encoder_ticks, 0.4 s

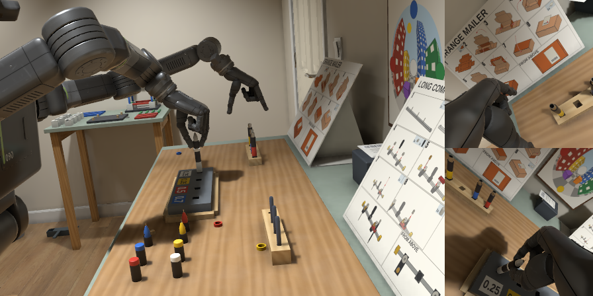R joints 121 2 -105 92 77 -74 93, 495 98 121, 0 0 -100, 100 2 0, 4, tips 14 32 124, 16 58 126, 7 45 63, -10 41 57, -22 42 52. L joints 97 53 -74 67 76 -70 13, 644 418 139, 0 0 -100, -100 0 0, 71, tips 16 12 123, 16 -104 124, 6 -44 74, -10 -40 66, -22 -39 60. Torso joints 231. Base. Camera 581 -996 371, -2 97 -24, 100 0 -10
3425,2066,848,3092,2927,1204,3104,4,14,32,124,16,58,126,7,45,63,-10,41,57,-22,42,52,3150,2656,1206,2808,2909,1254,2192,71,16,12,123,16,-104,124,6,-44,74,-10,-40,66,-22,-39,60,231,0,0,2048

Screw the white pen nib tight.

3316,1891,945,2809,2952,800,3487,0,18,45,121,18,47,122,7,45,63,-10,43,56,-21,42,51,3149,2656,1206,2809,2909,1255,2193,71,15,12,123,15,-105,124,6,-44,74,-10,-40,66,-21,-39,59,231,0,0,2048
